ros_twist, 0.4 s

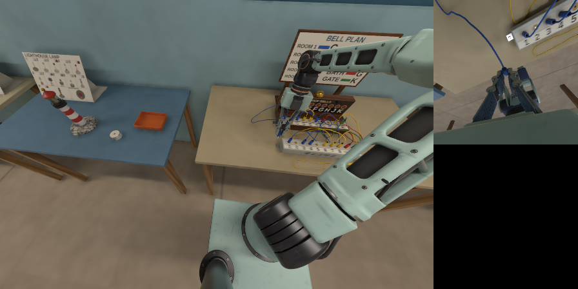R 437 -95 166, -29 6 -96, -19 -98 0, 13. Base. Camera -11 144 686, 54 7 -84, 13 -99 0

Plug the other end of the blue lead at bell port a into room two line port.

twist: {linear: {x: 0.061, y: -0.144, z: 0.014}, angular: {x: -0.20, y: -1.20, z: 0.13}}
gripper: {position: 0.000}
cmd_vel: {linear: {x: 0.000, y: 0.000}, angular: {z: 0.000}}
